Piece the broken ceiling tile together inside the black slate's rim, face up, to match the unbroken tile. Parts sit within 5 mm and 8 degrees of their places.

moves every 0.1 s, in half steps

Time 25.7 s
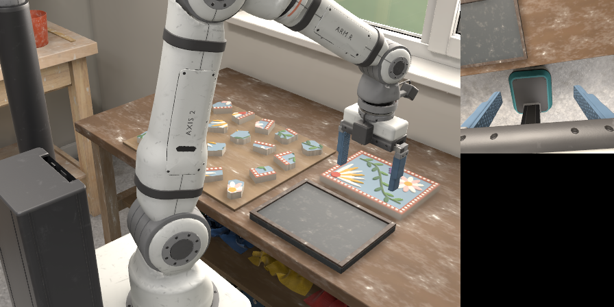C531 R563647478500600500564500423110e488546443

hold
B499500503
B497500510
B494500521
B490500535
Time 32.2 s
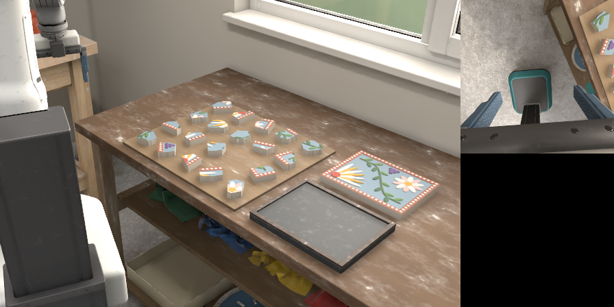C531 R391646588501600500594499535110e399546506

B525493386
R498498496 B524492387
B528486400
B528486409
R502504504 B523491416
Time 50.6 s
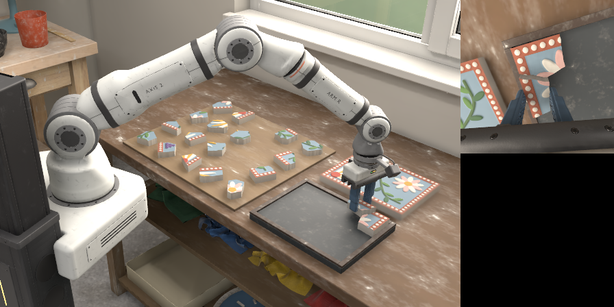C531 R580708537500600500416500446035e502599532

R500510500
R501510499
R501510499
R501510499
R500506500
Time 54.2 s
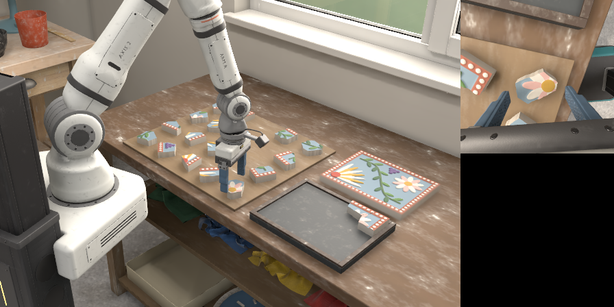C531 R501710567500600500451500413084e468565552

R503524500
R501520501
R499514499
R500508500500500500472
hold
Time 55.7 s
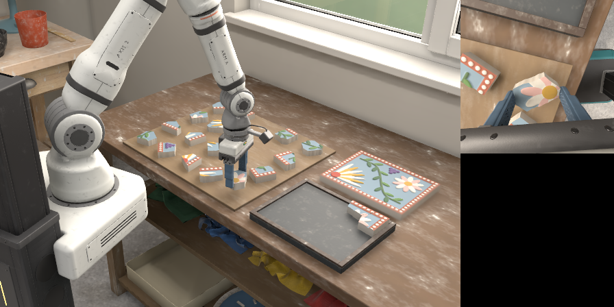C531 R504704565500600500454500411067e466563550

R587468457500474500500
R606484447500468500500
R610494442500466500500
R610498442499466499500
R610500442499466499500
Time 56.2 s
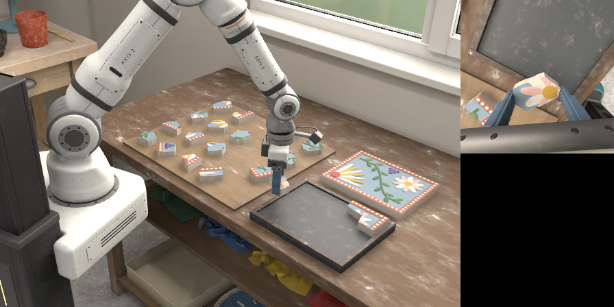C531 R532701551500600500483500402067e475568540

R609500444499466499500
R609500444499466499500
R609502444500466497500
R607504445501468499500
R593506452500472500500
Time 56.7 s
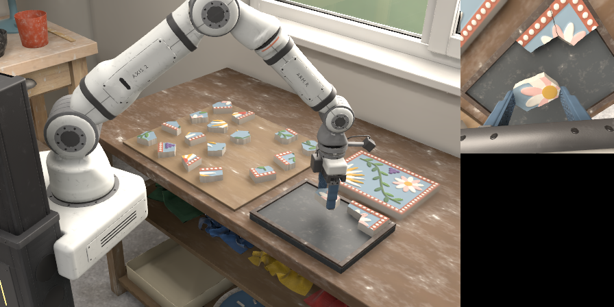C531 R561702536499600501513501401067e489581532

R574510462499478499500
R549514474499484499500
R532514485500490497500
R515510492
hold
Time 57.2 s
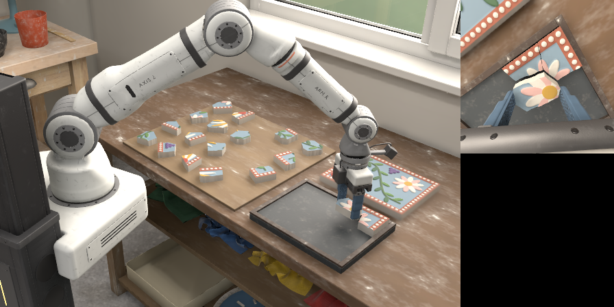C531 R571705531500600500524500403067e496590529

R500500500500500500500
hold
hold
hold
R499504501
R500508500
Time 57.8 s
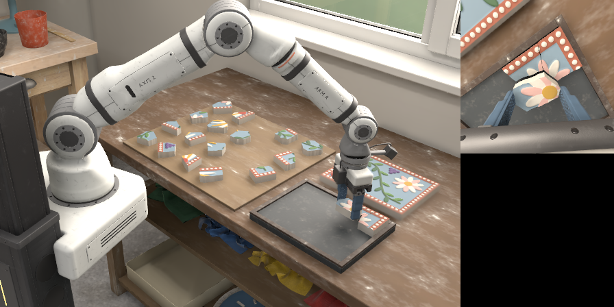C531 R571705531500600500524500403067e497590529

R500510500
R500510500
R500510500
R500510500
R500510500
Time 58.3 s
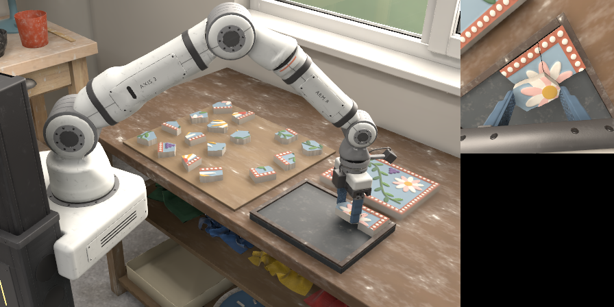C531 R571708531500600500524500403067e498592529

R500510500
R500510500
R503510500
R503508500
R500508500
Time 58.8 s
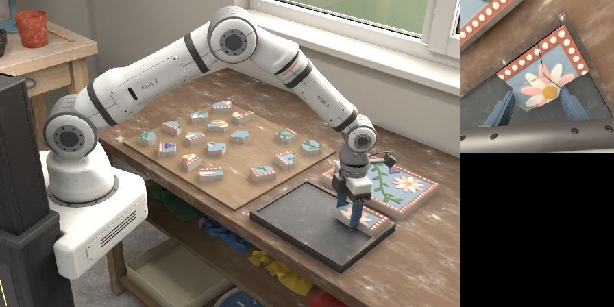C531 R571711531500600500524500403067e499594529

hold
hold
R500502500
hold
R500502500500500500510
R500502500500500500506
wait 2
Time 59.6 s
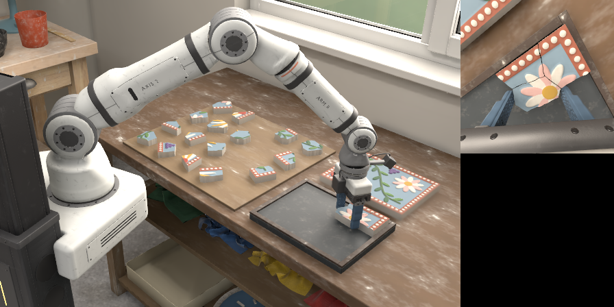C531 R571712531500600500524500403073e499594529

R500496500
R500484500
R497470503500498500500
R484460512500494500500
R465460525500490500497
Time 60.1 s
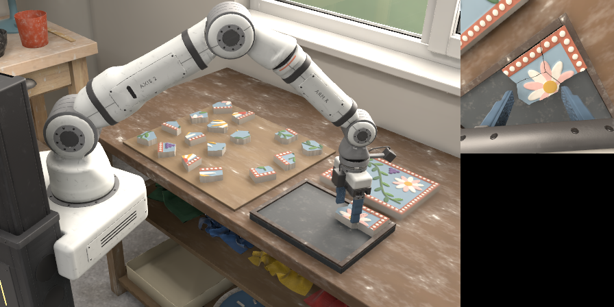C531 R571707531500600500525500403073e497590530

R438472546500480500500
R415486566500472500500
R401496575500470500500
R398498575500468500500
R400500574500468503500
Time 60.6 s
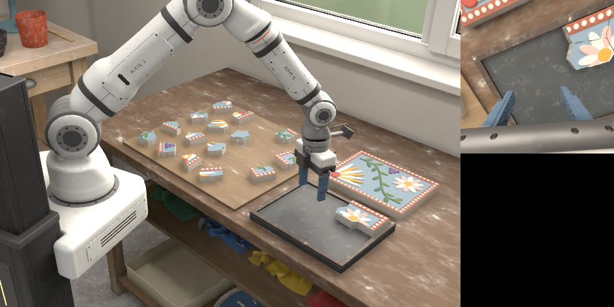C531 R550703546501600500545500411070e485576538

R400500574500468503500
R400500574501470501500
R400498574500470500500
R400498574500468500500
R401500575501468501500
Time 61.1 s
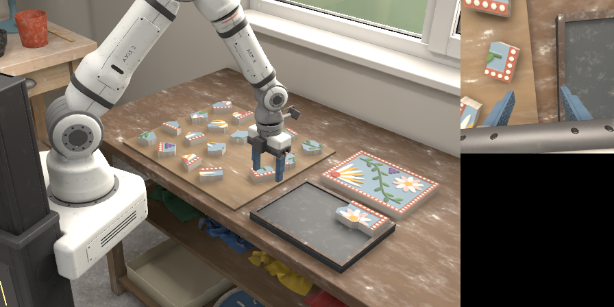C531 R524702566501600500569499428070e472567550

R401500575501468501500
R400500574500468503500
R400500574499468501500
R401500575500468500500
R401498575501468501500
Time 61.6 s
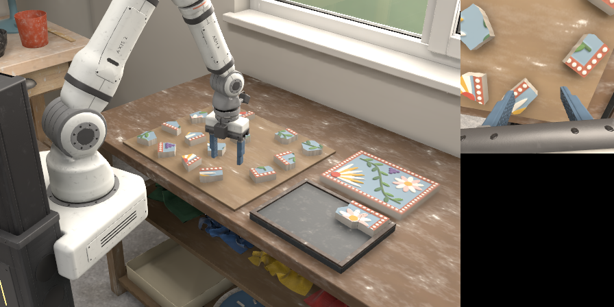C531 R494703588501600499589499454070e458562562

R400498574501470501500
R401500575501470501500
R400500577501468501500
R400502577501468501500
R402504574501470501500
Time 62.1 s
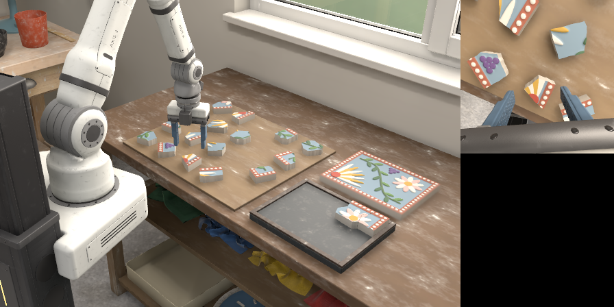C531 R468703608501600500598499481070e443561573

R416512564500474503500
R434518551500478503500
R457522534501486501500
R476522521500492500500
R489516509
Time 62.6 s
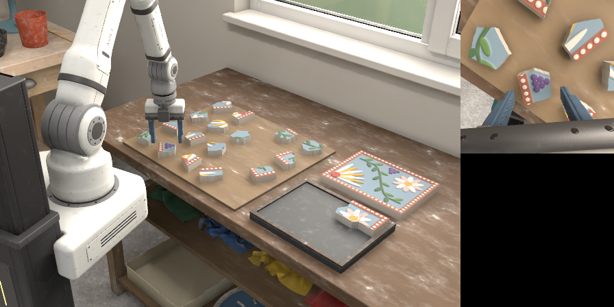C531 R452707620500600500600500498070e436565583

hold
hold
hold
hold
R500510500
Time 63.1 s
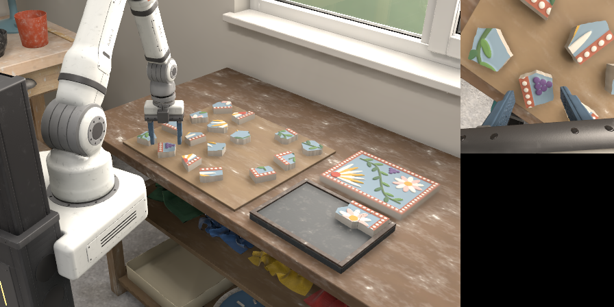C531 R452708620500600500600500499070e436565583

R500520500
R500524500
R500520500
R500514500
R500508500501500501472
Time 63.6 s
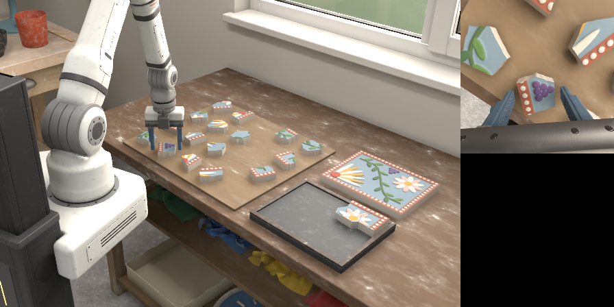C531 R452713620500600500600500499070e438569587

R500504500
hold
hold
hold
hold
R500496500
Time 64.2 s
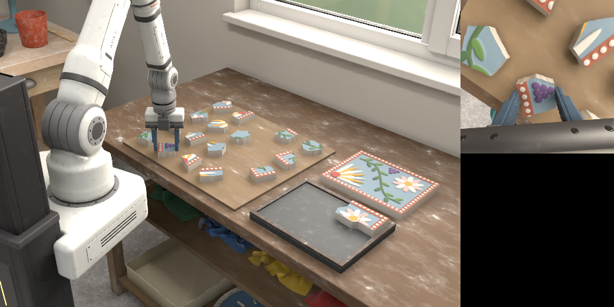C531 R452714620499600500600501499052e438569587

R500484500
R501470499
R508456494500504500500
R520450486499512499500
R555456466499534499500
